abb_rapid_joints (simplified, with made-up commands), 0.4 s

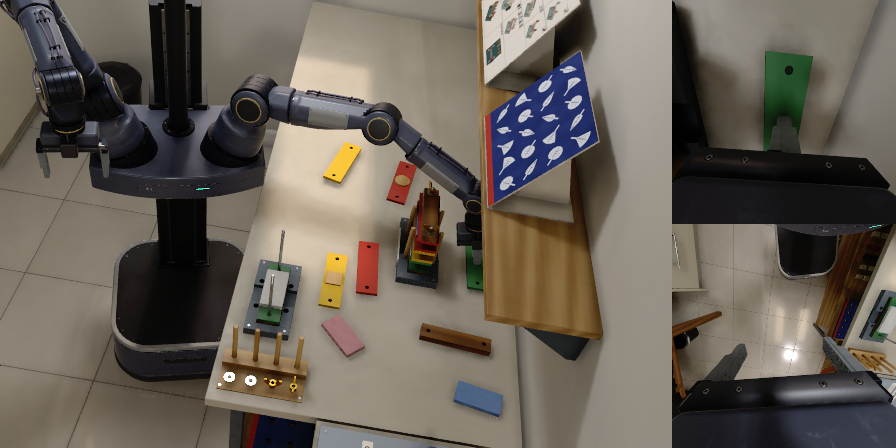R joints -9 6 6 96 -20 84 18, 391 -212 382, 0 0 -100, 0 100 0, 110. L joints 64 66 11 28 -22 55 -70, 383 802 28, 12 22 -97, 23 94 24, 0. Torso joints 569. Base. Camera 1623 23 1535, -66 19 -72, 15 98 13
T_ROB_R: MoveAbsJ [-9.2,6.1,6.0,95.8,-20.0,84.1,18.4], v10, fine, tool0;
T_ROB_R: g_MoveTo 110.0;
T_ROB_L: MoveAbsJ [64.0,65.8,10.6,28.2,-21.7,55.1,-70.1], v10, fine, tool0;
T_ROB_L: g_MoveTo 0.0;
Set_torso [569.0];
Set_base [0.0,0.0,0.0];

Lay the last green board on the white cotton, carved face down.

T_ROB_R: MoveAbsJ [-9.3,6.1,6.1,95.7,-20.0,84.1,18.5], v10, fine, tool0;
T_ROB_L: MoveAbsJ [69.3,64.6,11.8,29.2,-19.8,61.1,-75.7], v150, fine, tool0;
